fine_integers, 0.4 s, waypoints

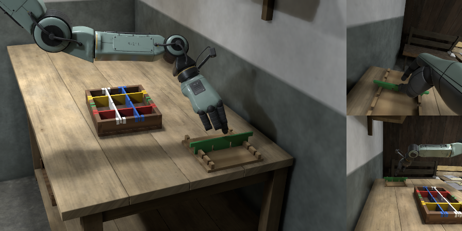R 788 -190 86, 42 -3 -91, -5 -100 1, 2, tips 20 41 148, 21 72 150, 8 52 90, -13 48 79. Base. Camera 330 -1229 662, 26 86 -44, 96 -27 3
78812,-19005,8613,30432,-657,6751,230,1967,4063,14812,2120,7193,14996,808,5213,9005,-1345,4807,7927,0,0,0

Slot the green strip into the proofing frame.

78665,-19168,4747,30430,-642,6757,243,1983,4075,14815,2110,7193,14993,806,5206,9006,-1346,4800,7928,-7,0,1
